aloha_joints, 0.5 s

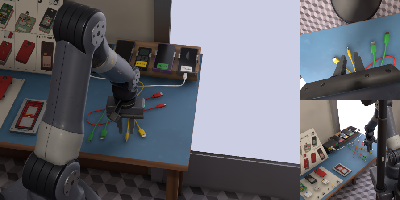R joints -17 33 109 0 38 155, 401 104 36, 0 0 -100, -66 75 0, 23. Torso joints 517. Base. Camera -308 -680 1193, 52 50 -70, 70 -71 1
[-0.293, 0.577, 1.903, 0.006, 0.662, 2.709, 0.21, 0.517, 0.000, 0.000, 0.000]

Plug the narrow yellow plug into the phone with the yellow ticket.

[-0.287, 0.647, 1.907, 0.005, 0.589, 2.711, 0.21, 0.517, 0.000, 0.000, 0.000]
